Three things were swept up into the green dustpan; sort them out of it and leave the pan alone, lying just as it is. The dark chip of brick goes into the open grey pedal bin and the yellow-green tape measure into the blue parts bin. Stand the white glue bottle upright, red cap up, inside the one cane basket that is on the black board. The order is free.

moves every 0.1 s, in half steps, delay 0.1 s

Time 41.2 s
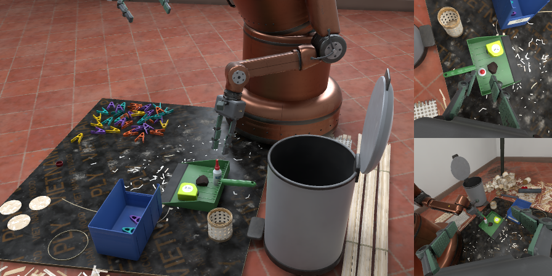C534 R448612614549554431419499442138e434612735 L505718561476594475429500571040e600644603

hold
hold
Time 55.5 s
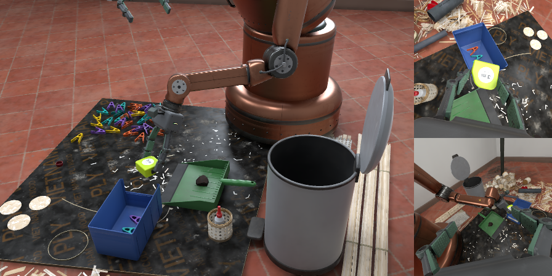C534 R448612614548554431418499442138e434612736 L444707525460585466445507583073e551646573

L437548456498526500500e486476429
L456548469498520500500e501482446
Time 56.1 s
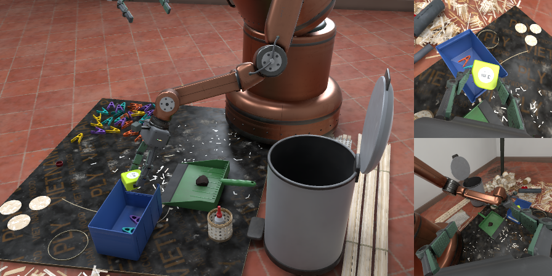C534 R448612614548554431419499442138e434612735 L435714519456585471457509590073e543642563

hold
L488530497502498502500
L480552495502496504500
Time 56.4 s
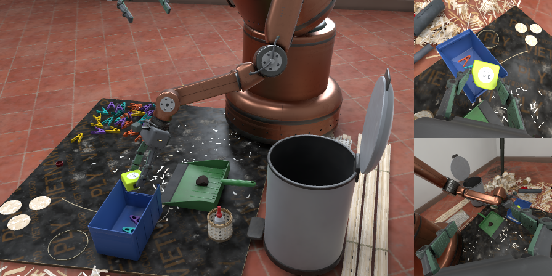C534 R448612614549554431419499442138e434612735 L436714519456585471457509590073e543642563

L476572493502496504500
L483586489502496502500
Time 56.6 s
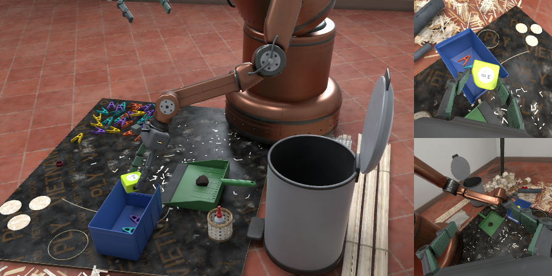C534 R448612614548554431419499442138e434612735 L434718518455584471456508589073e539641564

L493590484502496500500
L503592482502496496500
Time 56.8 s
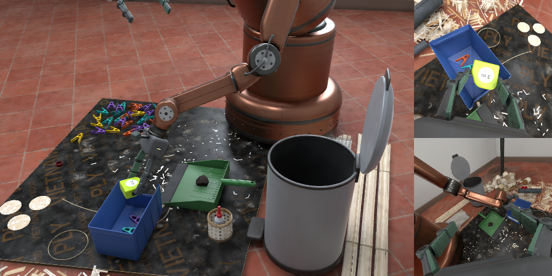C534 R448612614548554431419499442138e434612735 L432724518454584471455507589073e535640565

L515592481500496492500
L525592480501496488500
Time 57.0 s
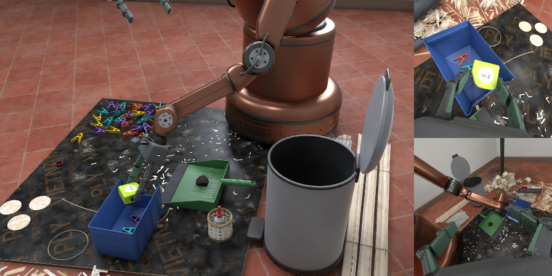C534 R448612614548554431419499442138e434612735 L431728517454584471455506589073e530639566

L535590478
L542586476501496486500
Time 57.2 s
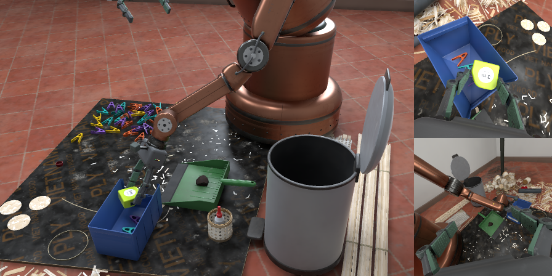C534 R448612614548554431419499442138e434612735 L430732517454584471455506589073e526637567

L546578477
L548570477
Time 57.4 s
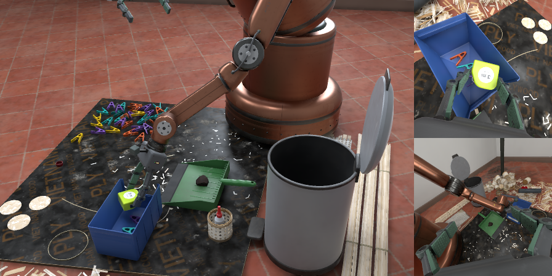C534 R448612614548554431419499442138e434612735 L430734517454584471455506589073e524636567

hold
hold
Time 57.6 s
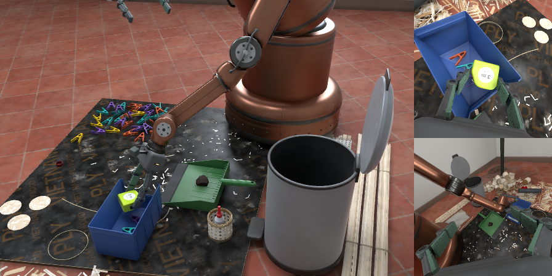C534 R448612614548554431419499442138e434612735 L430735517454584471455506589073e523636567

L548562477
hold
L544560477499496488510
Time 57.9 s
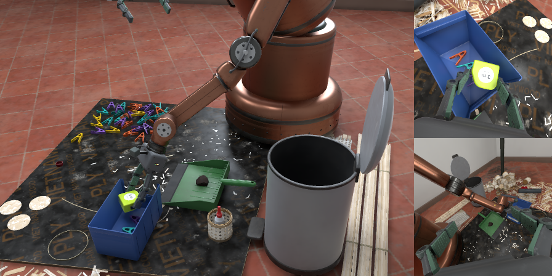C534 R448612614549554431419499442138e434612735 L430735517454584471455506589073e523636567

L543560479499496488509
hold
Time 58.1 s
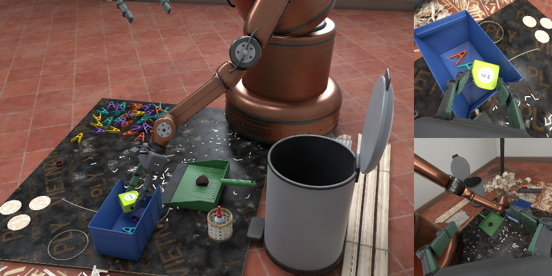C534 R448612614549554431419499442138e434612735 L430735516454584471455506589076e523636567

L545562479501494486500
L533530486501496490500e581532491
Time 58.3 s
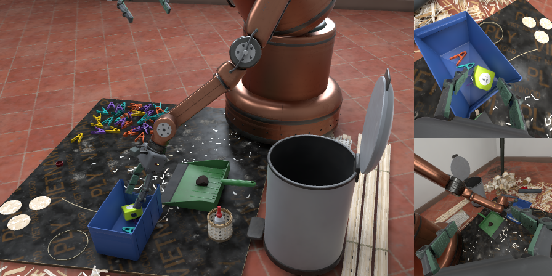C534 R448612614549554431419499442138e434612735 L430735517454584471455506589082e523636567

L518480497500498494500
L521430509500498498489
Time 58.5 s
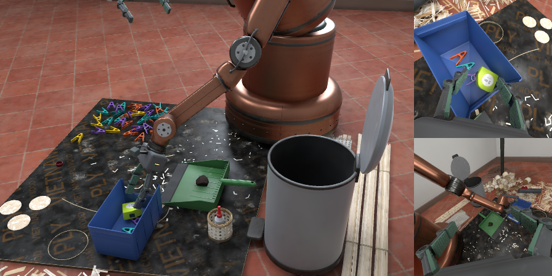C534 R448612614549554431419499442138e434612736 L430733517454584471455506589082e526638567

L541406523502498498500
L562410542504496496500e662544498
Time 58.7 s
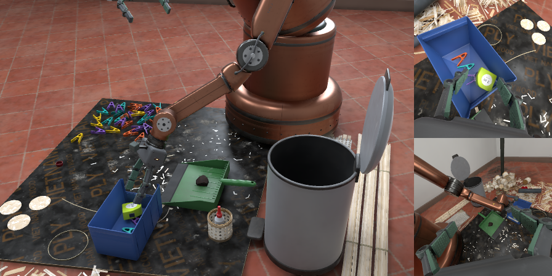C534 R448612614549554431419499442138e434612735 L432726518455584470454507589075e537641565

L580430563506494496500e655540518
L598462576508492493500e646534537
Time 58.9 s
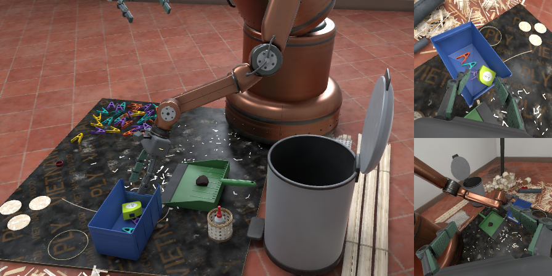C534 R448612614549554431419499442138e434612735 L438718522456585471453506588071e547644566

L609490581511490491500e639528547
L611508583511490491500e631522554
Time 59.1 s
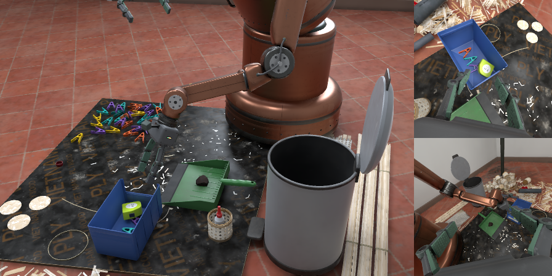C534 R448612614549553431419499442138e434612735 L447714528458586472451505587071e557646570

L611522585511488491500e624518562
L609534585511488491500e618512565
